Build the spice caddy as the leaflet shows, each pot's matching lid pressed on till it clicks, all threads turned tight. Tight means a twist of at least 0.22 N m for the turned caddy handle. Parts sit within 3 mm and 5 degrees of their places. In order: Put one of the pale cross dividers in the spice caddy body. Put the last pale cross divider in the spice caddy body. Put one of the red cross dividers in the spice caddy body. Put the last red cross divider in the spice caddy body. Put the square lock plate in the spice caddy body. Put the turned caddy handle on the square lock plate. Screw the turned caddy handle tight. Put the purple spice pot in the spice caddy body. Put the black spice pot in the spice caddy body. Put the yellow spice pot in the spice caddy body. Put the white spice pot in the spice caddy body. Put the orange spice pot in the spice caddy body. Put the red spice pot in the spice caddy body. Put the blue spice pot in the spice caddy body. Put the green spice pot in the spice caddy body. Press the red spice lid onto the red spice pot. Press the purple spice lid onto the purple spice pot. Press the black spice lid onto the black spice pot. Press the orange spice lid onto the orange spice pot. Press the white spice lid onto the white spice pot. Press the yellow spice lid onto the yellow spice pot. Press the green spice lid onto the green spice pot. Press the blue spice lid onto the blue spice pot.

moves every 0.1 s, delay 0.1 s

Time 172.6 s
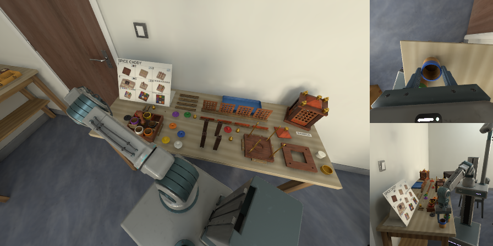C552 R362678394501600500509500600050e416587332 E445552

hold
R500493500
R500484500
R503469499
R508459498500498500500
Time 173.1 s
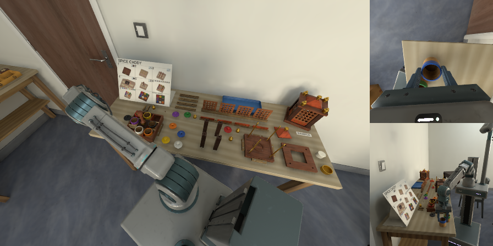C552 R363674393501600500509500600050e416585331 E445552

R520455494500493500500
R532459490500488500500
R543469486500484500500
R550480484500482500500
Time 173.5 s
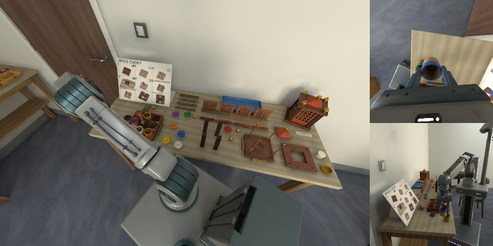C552 R370659391500600501500499600050e422569327 E445552

R553490483500481499500
R554496483500480499500e529463488
R554502483500480499500e529469490
R554507483499480500500e528474494
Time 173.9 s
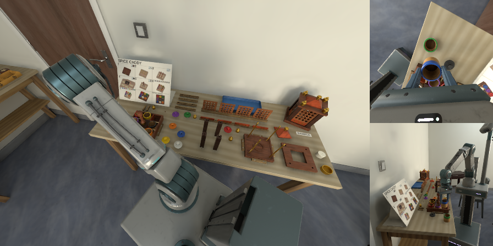C552 R394654383500600501470499595050e435550321 E445552

R548515485499482500500e523483499
R539522487500486499500e516491503
R523523492500492499500e506499506
R510518497500496500500
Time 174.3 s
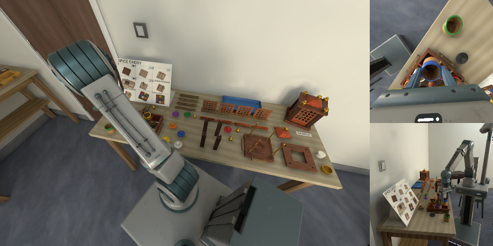C552 R412660377501600500449500586050e444542320 E445552

R503510500
hold
hold
hold
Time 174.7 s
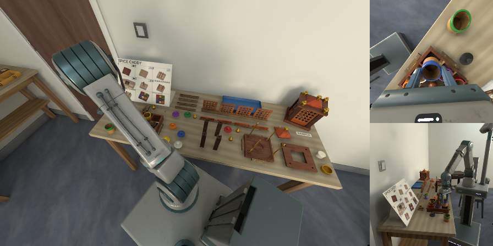C552 R413664377500600500447500585050e444543322 E445552

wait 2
R499505500
R499510500500500499500
R499513500
R499512500
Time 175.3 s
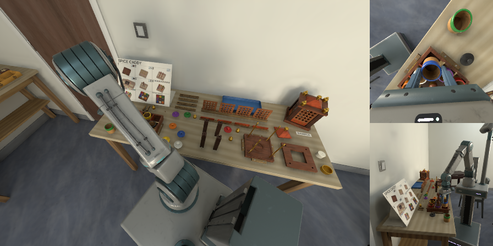C552 R413666377501600500447500585050e443544323 E445552

R500514500
R500516500
R500517500
R500515500
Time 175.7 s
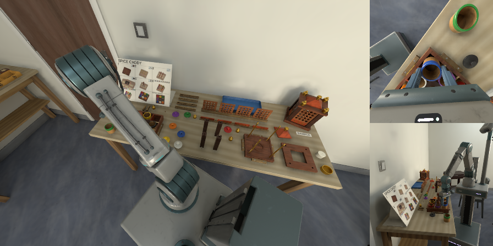C552 R413672377501600500447500585050e441547326 E445552

R500510500
R500506500
hold
hold
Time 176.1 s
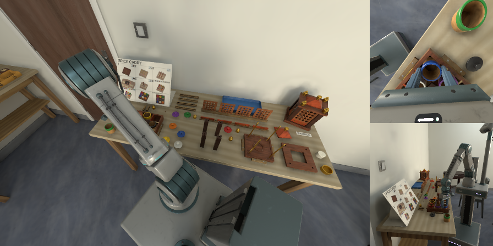C552 R413676377501600500447500585050e440550328 E445552

R500501500500500500513
hold
hold
R500500500
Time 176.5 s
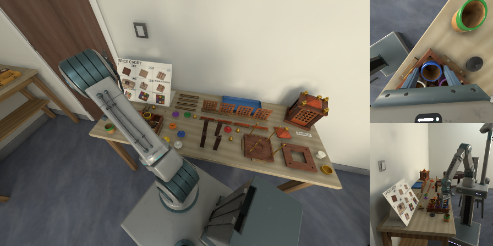C552 R413677377501600501447500585063e440550328 E445552

R500497500
R500491500
R497480500500501500500
R492468500500503500500
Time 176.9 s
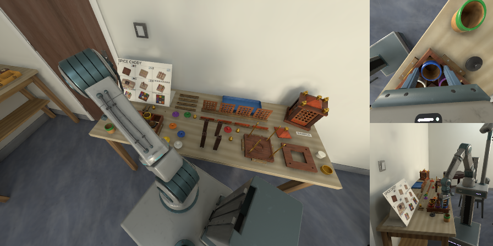C552 R413675377501600501447500585063e440549327 E445552

R479467502500507500500
R464476504500511500500
R453492506500514500500e474517493
R449507506500516500500
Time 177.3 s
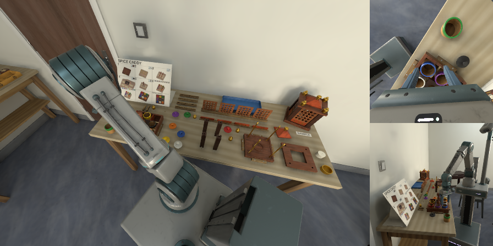C552 R404664378501600501455500589063e439546322 E445552

R451516505500516500511
R455518505500515500500
R464515505500512501500
R475510503500508501500
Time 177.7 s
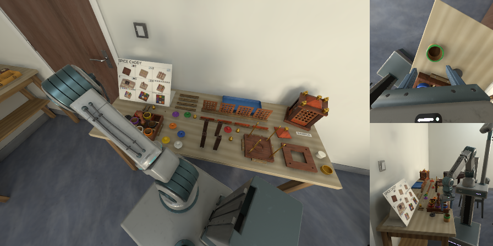C552 R385668380501600500476500597074e427559322 E445552

R486505502500504501500
hold
hold
hold
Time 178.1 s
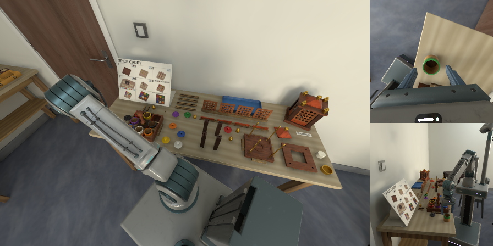C552 R377671381501600500484500599074e423564323 E445552

hold
R500508500
R501516500
R501518500
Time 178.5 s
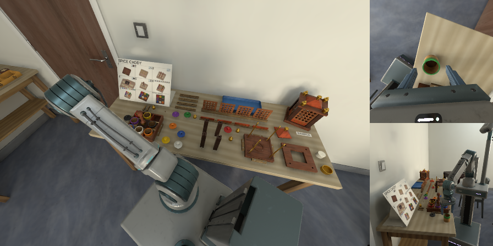C552 R377672381500600500484500599074e423565323 E445552

R500514500
R500508499
R500504499500500500460
R500502500500500500460
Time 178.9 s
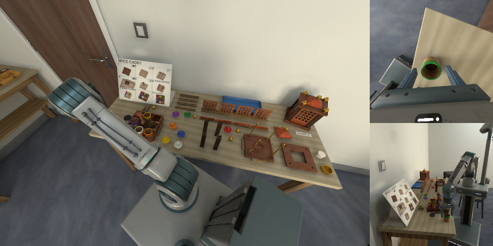C552 R378678381500600500484500599074e422568325 E445552

R500501500500500500460
R500501500500500500490
R500501500500500500490
R500501500500500500490
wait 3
R500494500
R501485501
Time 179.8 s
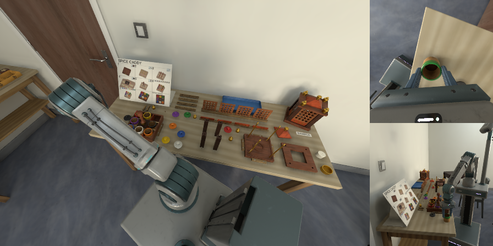C552 R378678381500600500484500599051e421568325 E445552

R507471505500499500500
R514461511500498500500
R524461520500496500500e518479502
R533467527500494500500
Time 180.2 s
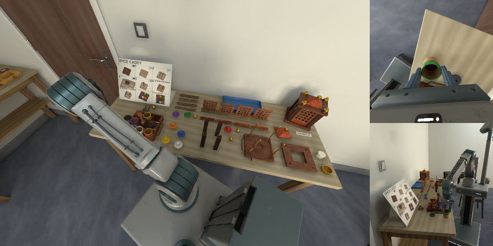C552 R380668383500600500482500598051e426562324 E445552

R541476531500493500500
R545482532500493500500
R547489532500492500500
R548493530500492499500
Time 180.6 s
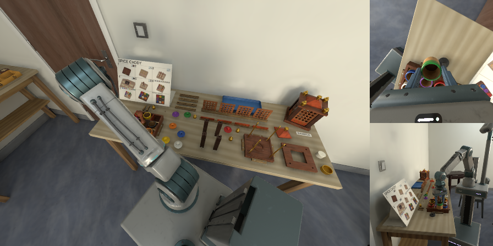C552 R396657395500600500473500596051e435555329 E445552

R551495526500492499500
R553496522500492500500
R555497515500491500500e525488508
R556498507500491500500e525486503
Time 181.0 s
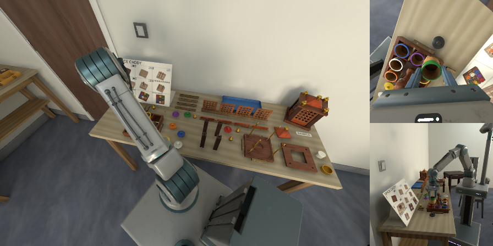C552 R417655406500600500462500593051e446551335 E445552

R556502497500492500500
R554506488500493500500
R547512482500494500500
R538518480500495499500
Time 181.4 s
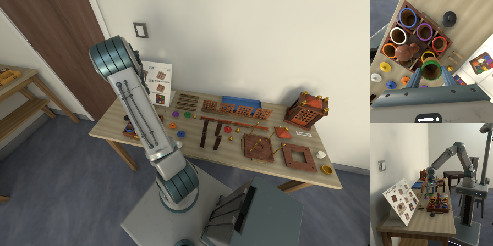C552 R440655405500600500451500587051e456545336 E445552

R523520485
R510517492
R502510498500500500500
hold
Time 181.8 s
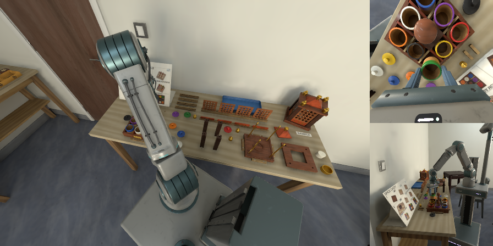C552 R451663399501600500447500585051e461543336 E445552

hold
hold
R501505500
R501510499
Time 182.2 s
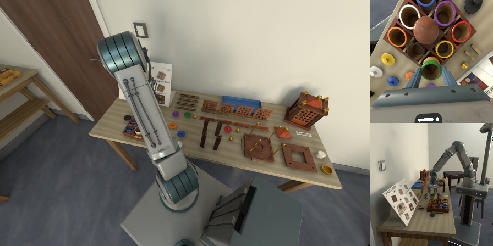C552 R451664399501600500447500585051e461543337 E445552

R501513499
R500512500
R500514500
R500517500
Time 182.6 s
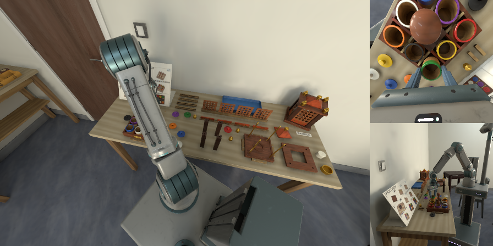C552 R451669399501600500447500585051e460545339 E445552

R500517500
R500515500
R500510500
R500506500
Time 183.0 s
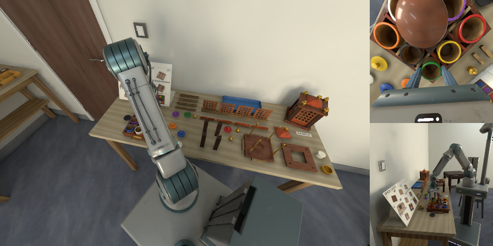C552 R451675399501600500447500585051e459549343 E445552

hold
hold
R500501500500500500512
hold
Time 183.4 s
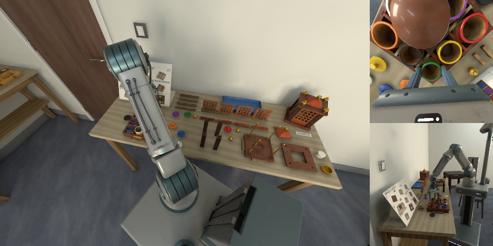C552 R451676399501600500447500585051e459550343 E445552

hold
hold
R500496500e496499497
R500491500e498495494
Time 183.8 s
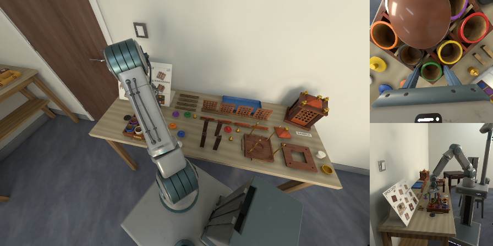C552 R451676399501600500447500585063e459550343 E445552

R505481501500501500500
R515470502500504500500
R528467504500507500500
R541474505500511500500
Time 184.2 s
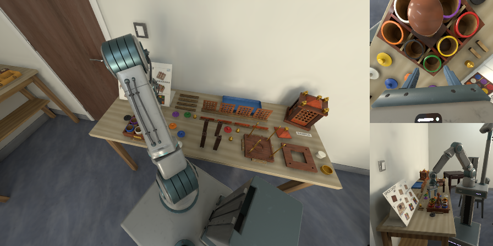C552 R455667400500600500450500587063e461546340 E445552

R550485506500514500500
R554493506500515500500
R555497506500515500473
R555499506500515500500
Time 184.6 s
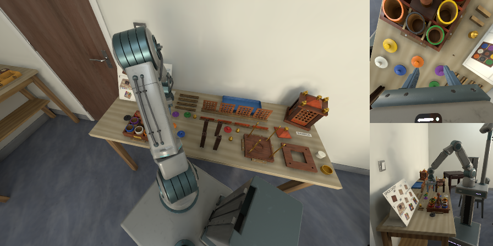C552 R475661402500600500468500595063e470541338 E445552

R556500505499515500500e517503509
R555500504500514500500
R555500503500515499500
R556499501500515499500
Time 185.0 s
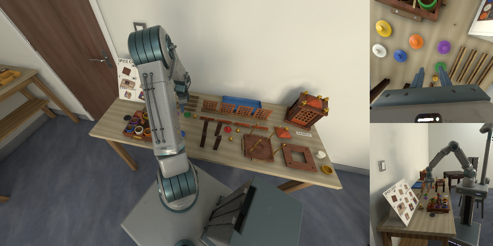C552 R498661404500600500489500599036e478542342 E445552

R555500499500515500500
R555500498500515500500
R556500496500515500500
R555501494500515500500
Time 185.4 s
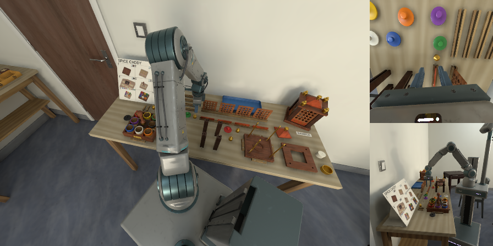C552 R521661403500600500511500599036e487543345 E445552

R554502490500516500500
R554503487500516499500e521507507
R552504483500515499500e521507506
R550506480500514500500e524507504
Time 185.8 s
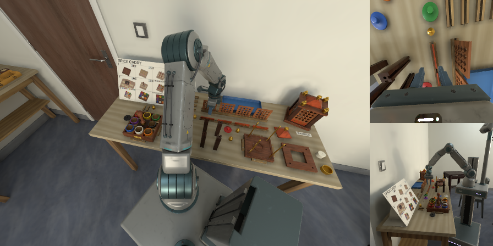C552 R541662399500600500530500595036e497546348 E445552

R549509476500514500500e526506502
R547512472500514500500e526506502
R540516471500512500500e525508502
R533522472500510500500
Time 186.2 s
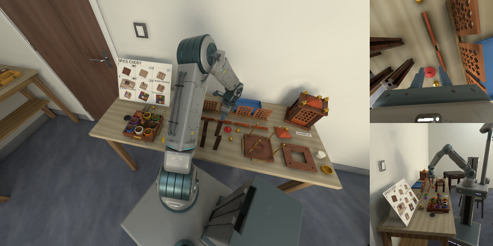C552 R563666388500600499551500586036e508549350 E445552

R522523479500507500500
R511520488500504499500
R504513496
hold
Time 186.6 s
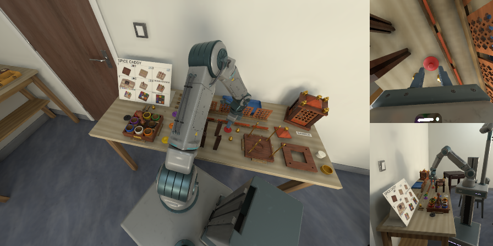C552 R571674381500600500558500581036e516553351 E445552

R500501500
hold
hold
hold
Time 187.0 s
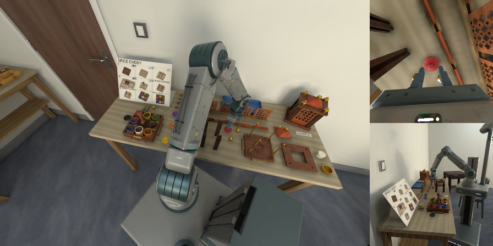C552 R571676381501600500558500581036e517554352 E445552

R500509500
R499518500
R499520500
R500515499
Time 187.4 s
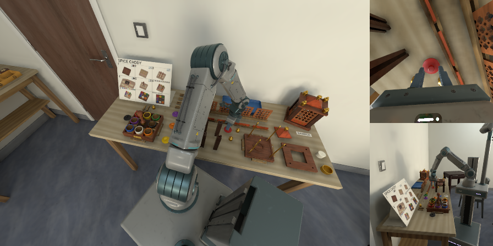C552 R571680381501600499558500581036e518555353 E445552

R500508499
R500504500500500500464
R500502500
hold
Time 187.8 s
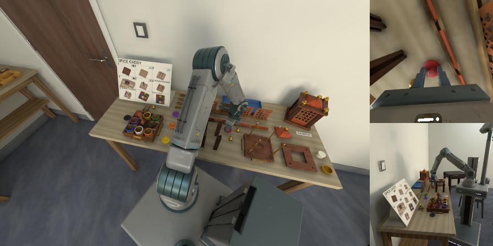C552 R571683381501600499558500581018e520558354 E445552

R500501500
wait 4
R500494500
R499486500
R495472502
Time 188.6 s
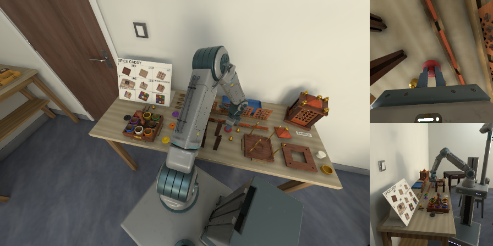C552 R571682380501600499558500581016e519557354 E445552

R488461504
R476459508e471476487
R464466512e466479489
R454478516e465485492
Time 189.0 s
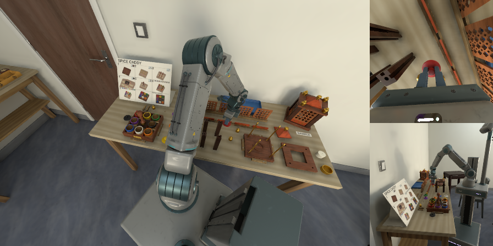C552 R564667383501600500558500581016e512549349 E445552

R449489517e466490495
R447497517e467494497
R446499516e469496498
R445500515e469497497
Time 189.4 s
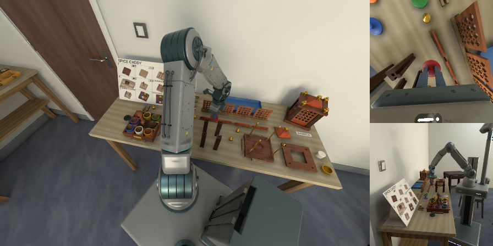C552 R543663390501600499558500581016e497544346 E445552

R445500514e470498496
R445501514e470499496
R446500513e471500496
R445500512e471500495
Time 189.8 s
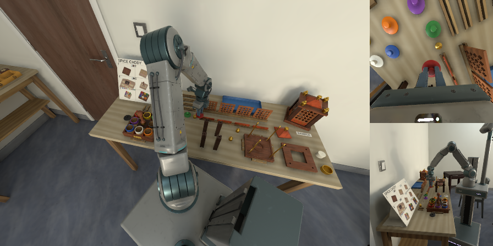C552 R521663396501600500558500581016e484543345 E445552

R445500511e471501494
R445500511e471502494
R445500510e472503494
R444500509e472504493
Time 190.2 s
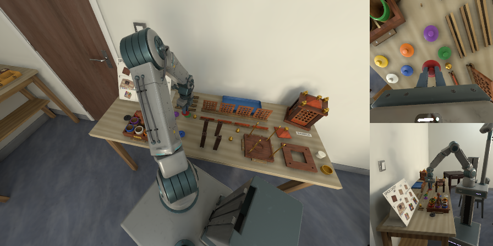C552 R498663401501600500558500581016e472544343 E445552

R444500508e472505493
R444500507e473506493
R444499506e474506493
R444500505e474508493
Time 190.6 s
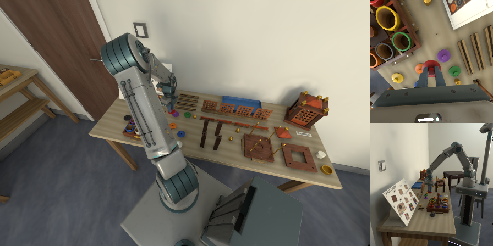C552 R475663404501600500558500581016e461546340 E445552

R444500505e474509493
R444500504e474510493
R444500503
R444500502
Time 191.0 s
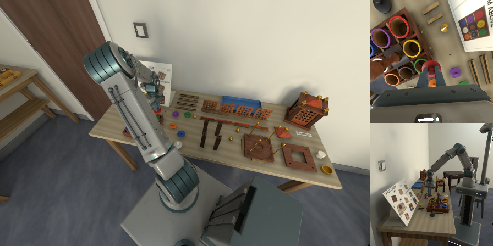C552 R452663406501600500558499581016e450550337 E445552

R444500501
R447500500
R452500500
R465500500
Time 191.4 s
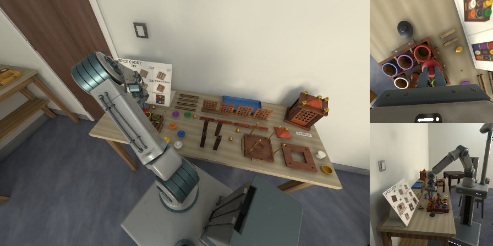C552 R429663407501600500558499581016e440555334 E445552

R478500500
R490500500
hold
hold
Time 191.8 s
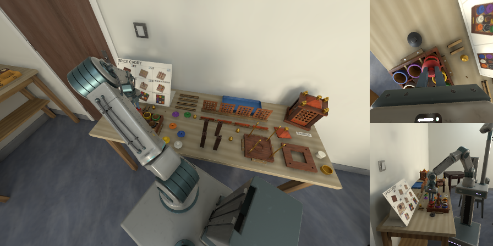C552 R421663407501600500558499581016e436558334 E445552

hold
R500507501
R500514501
R500517501
R500514500e494509503
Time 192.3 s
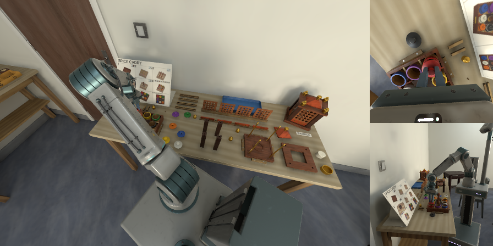C552 R421667407501600500558499581016e435559334 E445552

R500510500
R500507500
R501507500
R501511500
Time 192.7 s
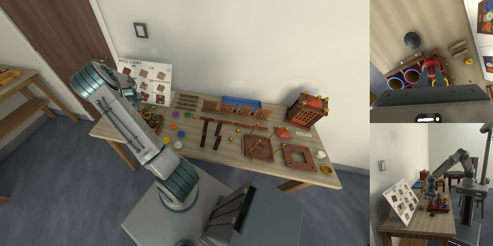C552 R420670407501600500558499581016e434562336 E445552

R501514500
R501517500
R501516500
hold
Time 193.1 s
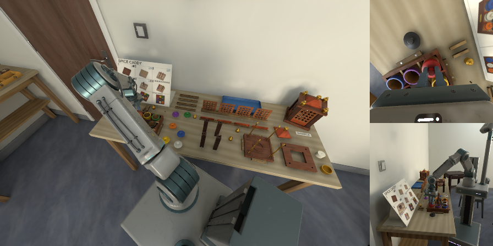C551 R420671408500600500558499581017e433563337 E445552

hold
R500514500
R500509500
R500503500
R500498500
R501494500
